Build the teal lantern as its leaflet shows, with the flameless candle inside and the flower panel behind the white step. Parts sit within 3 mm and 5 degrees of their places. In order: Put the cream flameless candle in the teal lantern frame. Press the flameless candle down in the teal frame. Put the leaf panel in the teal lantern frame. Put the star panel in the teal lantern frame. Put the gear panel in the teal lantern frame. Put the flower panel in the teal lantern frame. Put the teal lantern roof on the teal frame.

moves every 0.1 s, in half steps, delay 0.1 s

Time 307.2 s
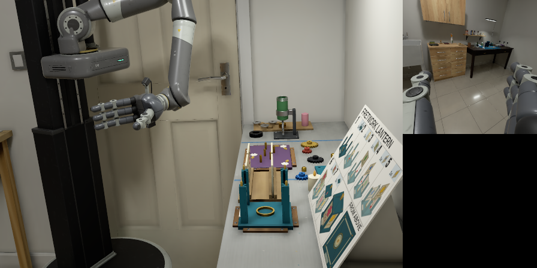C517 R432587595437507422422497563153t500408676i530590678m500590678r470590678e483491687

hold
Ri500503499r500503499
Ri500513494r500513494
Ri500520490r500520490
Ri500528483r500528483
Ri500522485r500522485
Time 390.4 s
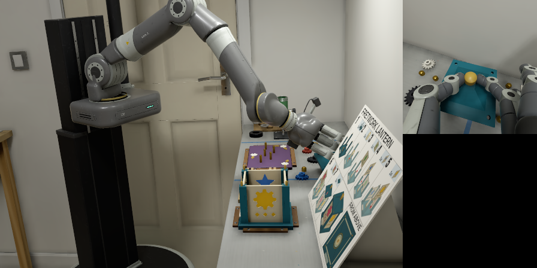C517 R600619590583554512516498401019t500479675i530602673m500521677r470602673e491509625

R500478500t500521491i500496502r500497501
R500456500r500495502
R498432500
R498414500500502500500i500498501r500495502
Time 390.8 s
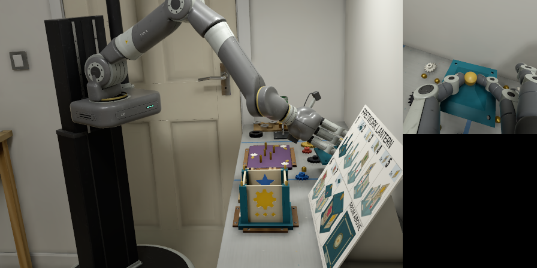C517 R600613590583554512516498401019t500479675i530598675m500521677r470598675e490506626

R500402500
R500398500
R500396498498502500500e467450531
R500396500e468452533
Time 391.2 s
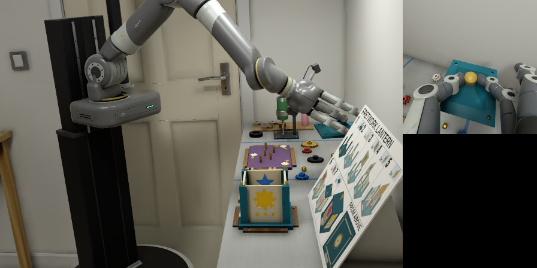C517 R600591590583554511514497401019t500479675i530597676m500521677r470595676e482494630

R496396499500502500500e467456527
R487402488
R467428468500502500500
R445456448
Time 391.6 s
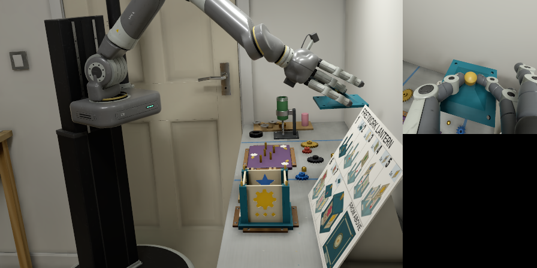C517 R597569588584554509513497401019t500479675i530597676m500521677r470595676e475484637

R432488434
R427512431500502500500
R427526433
R428526435
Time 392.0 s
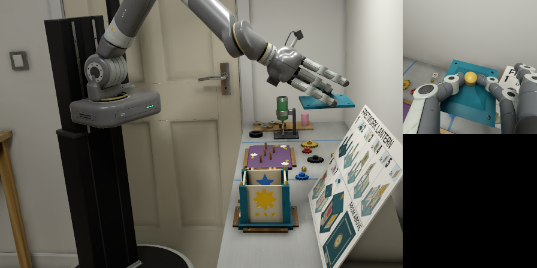C517 R582568574583555507511497401019t500479675i530597676m500521677r470595676e468480633

R427526431500502500500
R427528431
R427528433500502500500
R427528433e491514463
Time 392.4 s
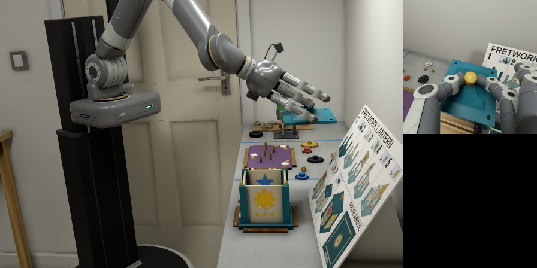C517 R564575557584554506509496400019t500479675i530597676m500521677r470595676e463482622

R425526433500502500500e493516463
R427526433
R427528433500502500500
R430532434
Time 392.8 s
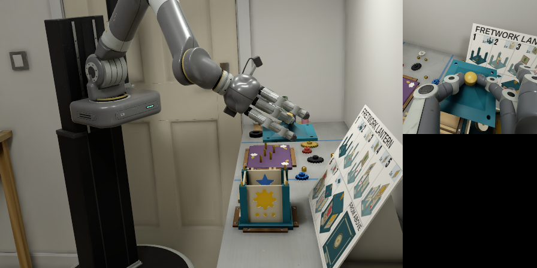C517 R550581544584554505508496400019t500479675i530597676m500521677r470595676e461484616

R435534440500502500500
R443538448
R455538460
R470538471
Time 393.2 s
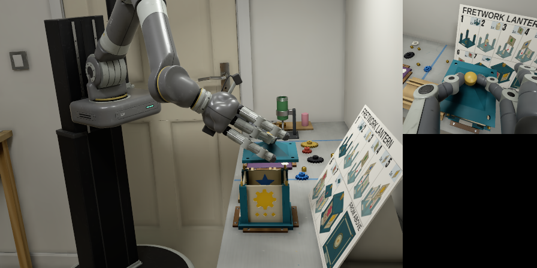C517 R536589531584554504507496400019t500479675i530597676m500521677r470595676e458490606

R483534485500502500500
R493526493
R496514499
hold
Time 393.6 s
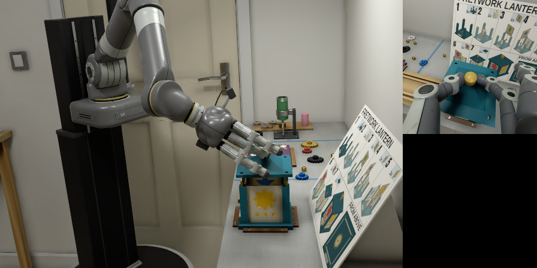C517 R533596528584554504507496400019t500479675i530597676m500521677r470595676e458495600

hold
R500498500
R500500500
R500506500
R500512500
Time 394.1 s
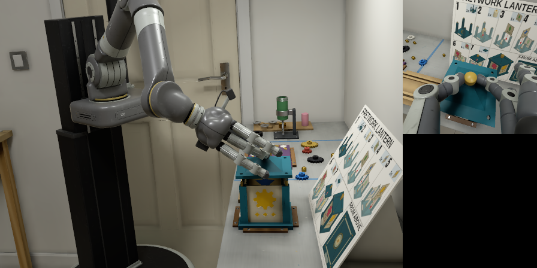C517 R532596528584554503506496400019t500479675i530597676m500521677r470595676e458495600

R500514500
R500514500
R498514500
R498512500
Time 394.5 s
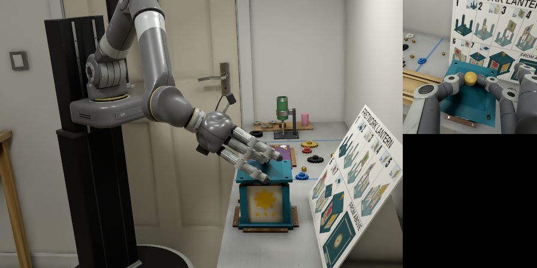C517 R533599528584554503506496400019t500479675i530597676m500521677r470595676e458497599

R500512500
R500510500
hold
hold
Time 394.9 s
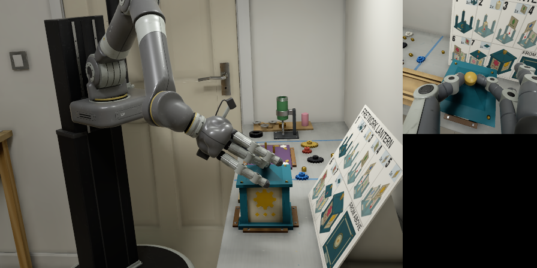C517 R532602528584554503506496400019t500479675i530597676m500521677r470595676e459498598

R500502500t500516494m500474489
Rt500505498m500491497
Rt500499500m500501500
Rt500498500m500502500
Rt500497500m500503500
Rt500496500m500503500
Rt500490500i500514492m500509500r500514493
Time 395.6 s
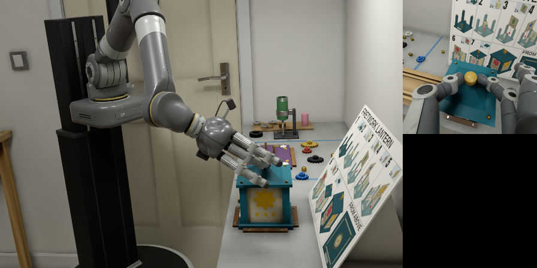C517 R532602528584554503506496400025t500476675i530597676m500524678r470595676e459499597

Ri500517490m500507500r500517491
Ri500516490r500517490
Ri500514490r500516489
R500496500i500512491r500514490
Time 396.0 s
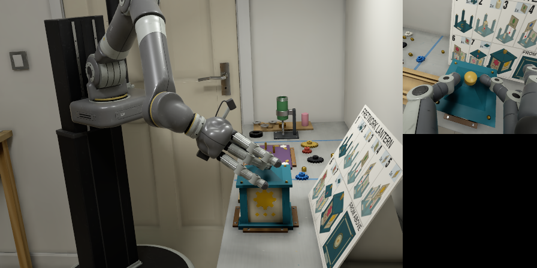C517 R532602528584554503506496400041t500467675i530613666m500531678r470612667e459499597

R500480500i500509493r500510492
R500460502e500480518
R499438504502500508500i500502498r500502498
R495424507501502516500r500504496
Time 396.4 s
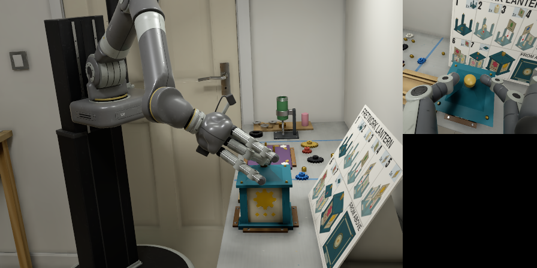C517 R532596528583555503506497400042t500466675i530623658m500532678r470621660e458494602

R490422512500502522500i500501499
R484428520501502526500
R482442524503502524500r500503497
R480458524502500520500
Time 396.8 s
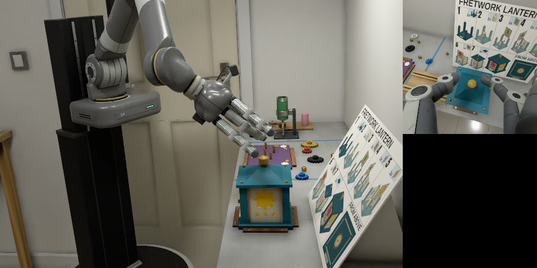C517 R529580532573568502504499400042t500466675i530624657m500532678r470622660e457483614

R484472520501500514500
R488480513502500508500
R493490507r500503497
hold
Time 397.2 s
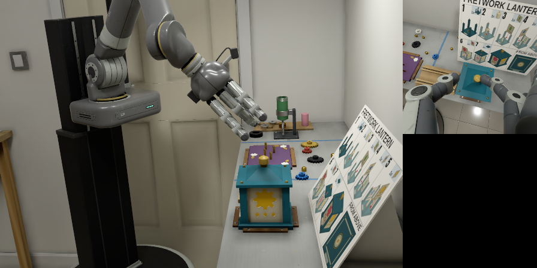C517 R526574536567574502504500400042t500466675i530624657m500532678r470621661e456479619

hold
Rr500503497
hold
R500500500r500503497
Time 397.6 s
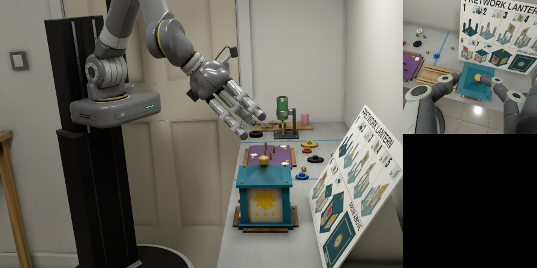C517 R526574536567574503504500400042t500466675i530624657m500532678r470619662e456479619

Rr500503497
Rr500506494
hold
hold
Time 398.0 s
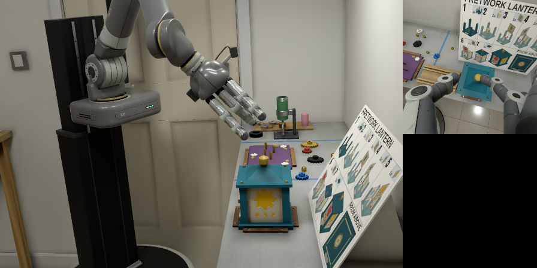C517 R526574536567574503504500400042t500466675i530624657m500532678r470617663e456479619

hold
hold
hold
hold
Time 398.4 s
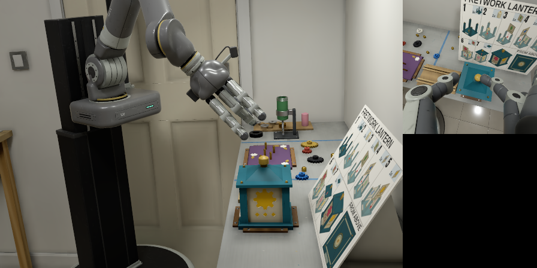C517 R526574536567574503504500400042t500466675i530624657m500532678r470618662e456479619

done
